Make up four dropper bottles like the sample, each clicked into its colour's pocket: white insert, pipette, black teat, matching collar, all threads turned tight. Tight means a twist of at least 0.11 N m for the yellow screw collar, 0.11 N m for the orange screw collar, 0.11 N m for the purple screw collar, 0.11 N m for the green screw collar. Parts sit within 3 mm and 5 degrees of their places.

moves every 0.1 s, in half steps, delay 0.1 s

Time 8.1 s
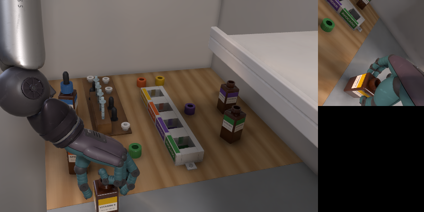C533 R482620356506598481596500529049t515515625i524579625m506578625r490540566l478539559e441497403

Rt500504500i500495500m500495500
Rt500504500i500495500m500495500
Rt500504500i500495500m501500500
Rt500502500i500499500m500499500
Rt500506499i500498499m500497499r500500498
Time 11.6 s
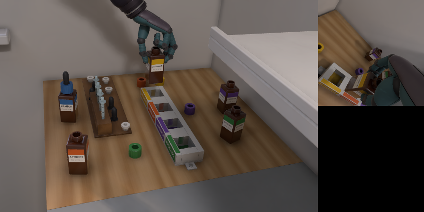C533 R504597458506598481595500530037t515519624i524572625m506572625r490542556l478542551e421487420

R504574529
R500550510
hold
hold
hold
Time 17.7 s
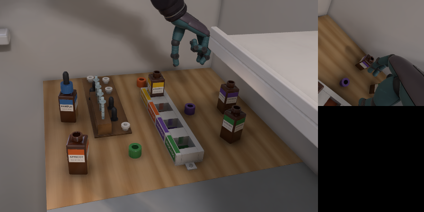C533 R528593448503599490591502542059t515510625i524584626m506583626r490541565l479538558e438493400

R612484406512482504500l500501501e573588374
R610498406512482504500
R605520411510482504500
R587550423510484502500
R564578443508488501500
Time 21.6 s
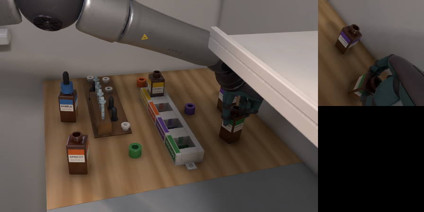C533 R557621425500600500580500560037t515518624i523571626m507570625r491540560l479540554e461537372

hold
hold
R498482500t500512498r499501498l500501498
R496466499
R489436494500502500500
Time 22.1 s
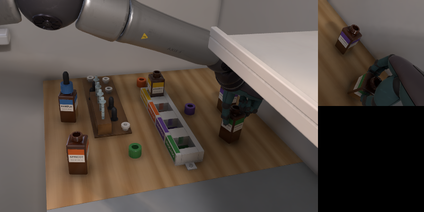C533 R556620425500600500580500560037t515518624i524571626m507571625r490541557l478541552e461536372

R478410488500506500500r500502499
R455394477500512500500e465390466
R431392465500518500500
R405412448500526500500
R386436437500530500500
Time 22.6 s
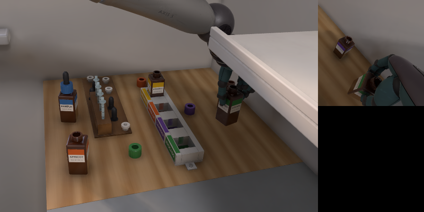C533 R550603421501600500584499554037t515518624i524571626m507571625r490543556l478541551e456520367

R375472432500534500500
R377506432500534502500
R397546445500528502500
R427574460500520502500
R457576477
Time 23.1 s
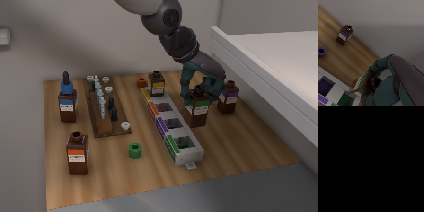C533 R527601409501600500594499535037t515518624i524571626m507571625r490543556l478541551e441493368

R480562489
R491536494
R496516497500500500500
R496502497
hold
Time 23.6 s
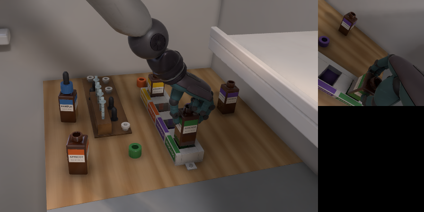C533 R524611407500600500595500532037t515518624i524571626m507571625r490543556l478541551e442495374

hold
R498498502500502498500t502512498m499494498l500501500
R498500502498504498500
R498502502
hold
R498504500
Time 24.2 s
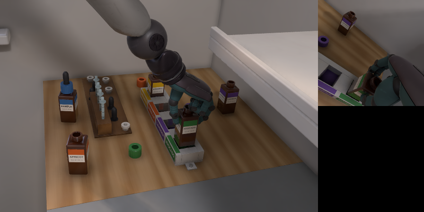C533 R524612407501600500595499530037t516518624i524571626m506570625r490543556l478542551e442494377

R496506497
R498508500
R498508500
hold
hold
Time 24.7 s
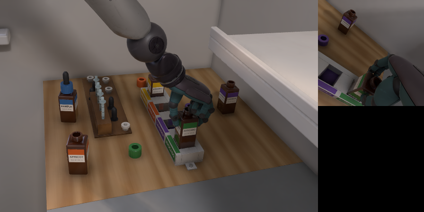C533 R524614407501600499595499530037t516518624i524571626m506570625r490543556l478542551e443495378

Rt500512498
hold
hold
R496504499t501522495i499489497m500489496r500500501l501499501
R496512499t503536489i498482495m499482493
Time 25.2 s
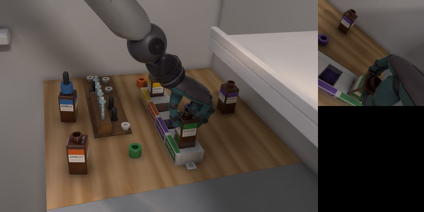C533 R524614407501600499595499530037t515518624i524571626m506570625r490543556l478542551e443495378

R496524499t504543484i497479493m499479491
R498534500t504544484i497478493m499478491
R498536500t504544483r500500499
R498536500l500501499
R498528498
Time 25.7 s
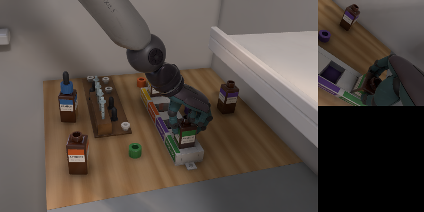C533 R524619407501600499595499530035t515519624i524570625m506569625r490543557l479541552e446498380

R496530497
hold
hold
R496518499
R496510499
R496504497
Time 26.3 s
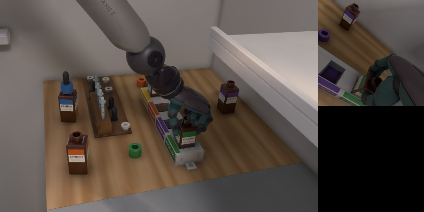C533 R524620407502600500595499530035t514519624i524569625m506569624r490543556l478542551e446499381

R496500497
R496498497
hold
hold
hold
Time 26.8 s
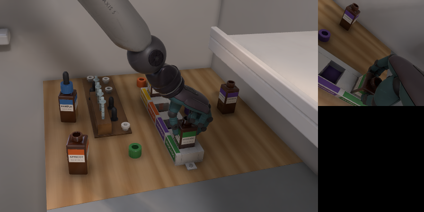C533 R524620407501600499595499530035t514519624i524570625m506569625r490543556l478542551e446499380

R496498499t504537487i498481494m500482493
R496496499t503529492i498486496m500486495r499501499
R496492499t502521495i499490497m500490497
R496488499t501515497i499492498m500492498
Rt501512498i499493499m500493498
R498488500t500509499i499494499m500494498
Rt500508499i499495499r500500501
Rt500507499m499495499r500499501l500499501
Rt500506499i500495499r500499502l501499502
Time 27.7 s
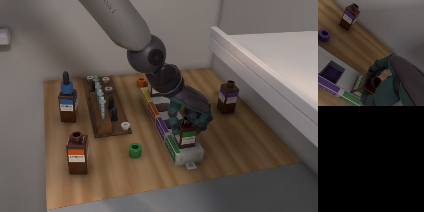C533 R524619407501600499595499530038t515518625i524571626m507571626r490543556l478542551e446498380

Rt500505499i500496499r500499503l501499502
R498486500t500503500i500498500m500497499r500500501l500500501
R498476500t500501500i499500500m501500500r500501499l500501499
R494452499t500498500i500502500m501502500
R492426499t500496500i500505500m500505500
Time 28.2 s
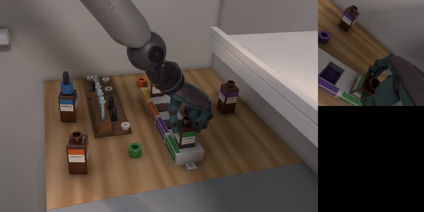C533 R524617407501600499595499530040t515517625i524572626m506572626r490543557l478542552e445497379

R479404495500502500500t500490499i500513499m500513499r500499501l500499501
R458394485500504500500t500493500i500511500m500511499r500498503l501498505
R429400477500508500500t500496500i500507500m500507499r500496505l500499504
R400422468500510502500i500501500m500501500r500499506l501497504
R380446463502514502500t500501500r500500504l501498503
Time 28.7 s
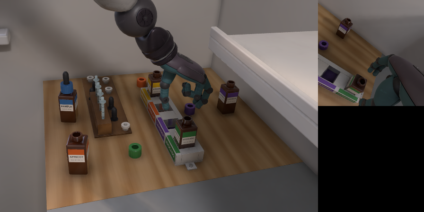C533 R517599405502600499596499527060t515509624i524584626m507584625r490540561l478540555e434485375

R369466461502514502500r500501503l501499503
R365478458500516502500r500500502
R363482456500516502500r500500502
R363486456500516502500l500500501
R363488456500516500500
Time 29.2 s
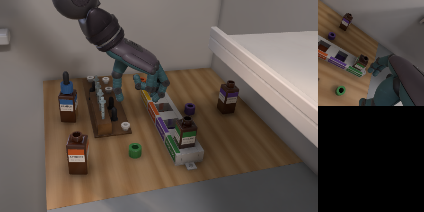C533 R491592397501600500598499517059t515510624i524583625m507583626r490540565l479539559e414471380

R367502457500514500500
R373524460500514502500
R392552467502512502500
R421578475500510502500
R452582482e579532549
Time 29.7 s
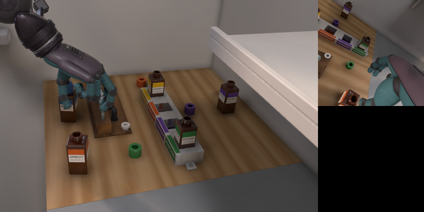C533 R466596390501600500600499508059t515510624i524583625m507583626r490541566l478539559e399466386

R477570490e580536545
R491546494
R496526497
hold
hold
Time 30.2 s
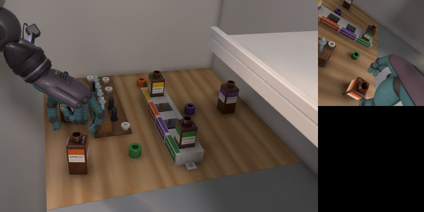C533 R462607388500600500600500506059t515510624i524583625m507583626r490541566l478539559e411471393

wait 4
R500500500
hold
hold
R500506498
R500514498
R502530498
R502546500502502500500
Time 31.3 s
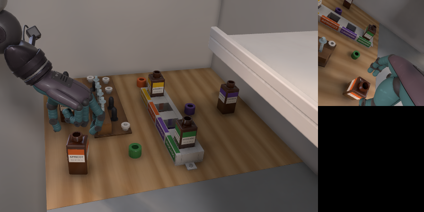C533 R462608388500600500600500506059t515510624i524583625m507583626r490541566l478539559e413472394

R502556500
R500558500t500505500i500495500m500495500
R498546498
R498534498t500505500i500495500m500495500
R498518498t500504500i500495500m500494500
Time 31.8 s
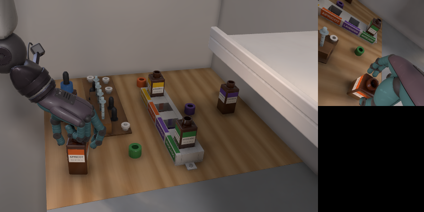C533 R463618388500600500600500505052t515513624i524580626m507580626r490541566l478539559e426481397

Rt500504500i500495500m500494500
Rt500504500i500495500m500494500
Rt500504500i500494500m500494500
Rt500504500i500494500m500499500
Rt501500500i500499500m500499500
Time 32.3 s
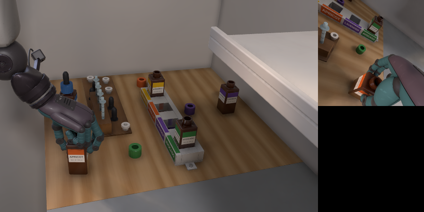C533 R463621388500600500600500505040t515518624i524573626m507573626r490541566l478539559e429483398

Rt501505499i499499499m500497499
Rt501510498i499497499m500494498r500500497l501501498
Rt501513498i499494499m500493498
Rr500500497l501501497
Rt500512498i500493499m499493498r500500497l501500498
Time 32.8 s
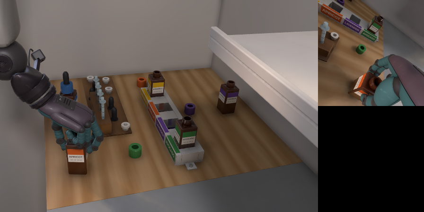C533 R462621388500600500600500505038t515519624i523572625m507572626r490541564l479540558e429483398

Ri500494499l500500498
R498492500r500500497l500500498
R498480500
R503454505500498500500r500501497l500501498
R510422512
R526402530500496500500r500501497l500501498
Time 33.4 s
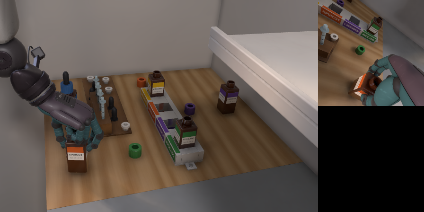C533 R463618389500600500600500505037t515519624i524571625m506571625r490541559l479540554e426481397

R544398554500492500500
R564414579500490500500
R580438598500486500500r500501499l500501498
R590460609500486500500
R593474614500486500500
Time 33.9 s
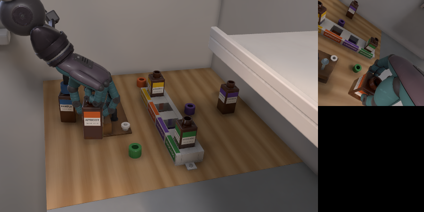C533 R472601399500600500599500510037t515519624i524571625m506571625r490542557l478541552e408470395

R595478616502486500500
R595480616502486500500
R595480616502484498500
R595480614500484498500
R593492614500484498500
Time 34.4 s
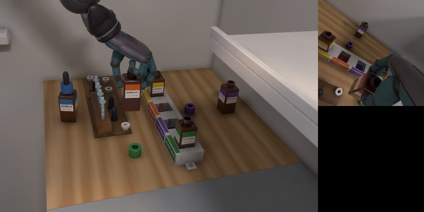C533 R492597423499600500598501520037t515519624i524571625m506571625r490542556l478542551e414474402

R590510611502486500500
R578540597502488500500
R559570572502490500500
R537584544
R519576521
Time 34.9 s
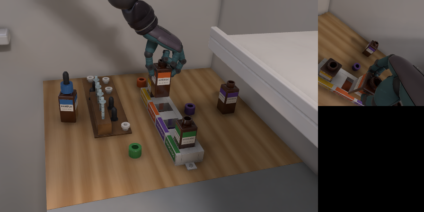C533 R509601443499600500595501530037t515519624i524571625m506571625r490542556l478542551e427485409

R507552507
hold
R498510500500500498500
hold
hold
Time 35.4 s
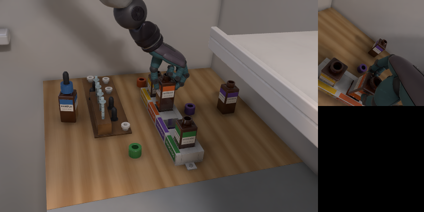C533 R512611446499600501595501531037t515519624i524571625m506571625r490542556l478542551e433493413

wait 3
R496496497
hold
Rt499512498m500494498r499501499
hold
hold
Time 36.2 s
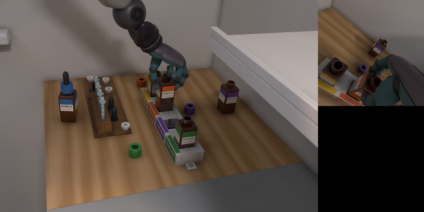C533 R512611446499600501595500531037t515519624i524571625m506571625r490543556l478542550e432493413

R498500498
R498504498502502500500
R498506498
R498508498
R498508500
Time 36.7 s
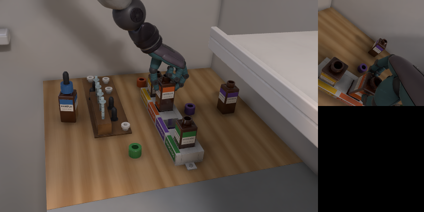C533 R512612446499600501595500531037t513519624i524571625m506572626r489543556l478542550e433493413

R498508500t502512498i499494499
R498506500
hold
hold
R498498498
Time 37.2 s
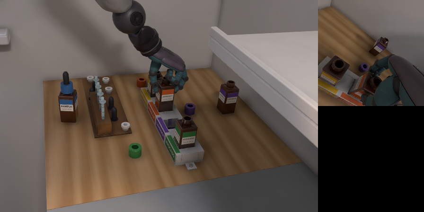C533 R512614446499600502595500530037t514519624i524571626m506571625r489543556l478542550e434494414

hold
hold
R498504500t502522495i499489497m500489496r500499501l501499501
R498512500t504536488i498482494m499482493r500499502l501499502
R498524500t505543484i498478493m499479492r500500501l501500501
R498534498t505543483m499479492
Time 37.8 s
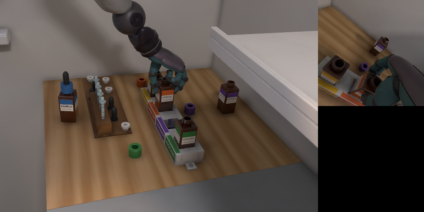C533 R511615446499600502595500530036t514519624i524571625m507571625r490542557l478541551e434495414

R498538498r500501499
R498534498l500500499
R498528500500500498500
R498530498
R498532498
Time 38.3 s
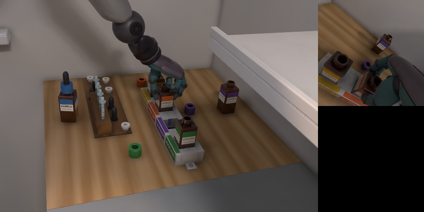C533 R512619446500600502595500530035t515520624i524570625m507571625r490543556l478542551e436498416

R498528498
R496520497
R496512497
R496506497
R496500497
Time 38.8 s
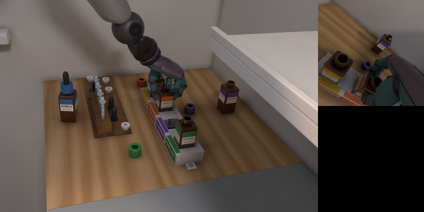C533 R512620446500600502595499530035t514519624i524570625m507570625r490543556l478542551e436499416

hold
R498500498
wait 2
R498500498t505540485i497481494m499480492r500500499
R498498498t503533490i498485496m499484494
R498494498t502524494i498489497m499488496r500501499
R498490498t502517497i499493499m499492498
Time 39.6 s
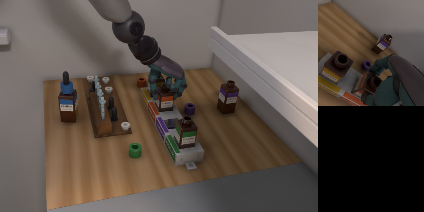C533 R512619446500600501595500530036t514519624i524570625m507570625r490543556l478542551e435498416

R498488498t501513498i499494499m499493498
Rt501511499i500495499m500494498
Rt501509499i500496499m500495498
Rt501507499r500499501l500500501
R498492498t500506499i499497499r500499502
Rm499496498r500499503l501499502
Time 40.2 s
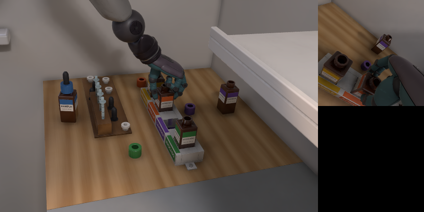C533 R512619446500600501595500530038t515518625i524571625m507572626r490543556l478542551e435497416

R498488498t500503500i500498500m500498500r500500501l501500501
R498480498t500501500i501500500m500500501r500501498l500500499
R498458498t500498500i500503500m500503500r500501498
R500434500t500496500i500505500m500505500
R514410504t500490500i500512500m500512499r500499502l500500501
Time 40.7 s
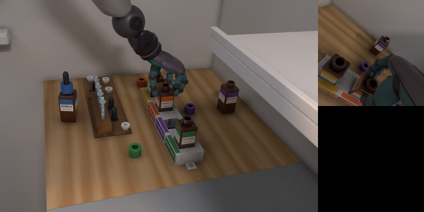C533 R512615446500600502595499530042t515516625i524573625m507573626r490543556l478541551e434496415

R531396509500500498500i500510500m500510499r500496504l501498506
R558398517501500496500t500496500i500506500r500499504l500499504
R583414523501500492500i499501500m500501500r500499506l500499503
R604438531502500490500t500502500r500500504l501499503
R618460533502498488500r500499505
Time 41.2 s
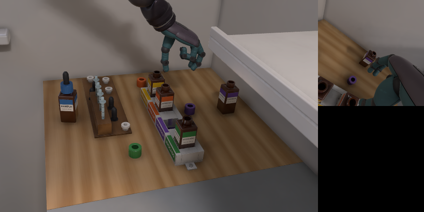C533 R522596449503600502595497530059t515509625i524583625m507584625r490541562l478540555e431490410

R624474534504498488500r500500502l501499503
R626482534504500488500r500500502
R622498534504500488500
R616524533504500488500l500500501
R597552528502500488500
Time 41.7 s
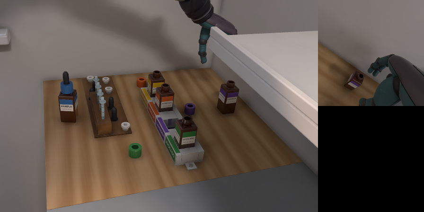C533 R547592456510599503595490531058t515510625i523583626m507583626r490541566l479539559e442503410

R570576519
R541580511501500494500
R517566505
R504544501
hold
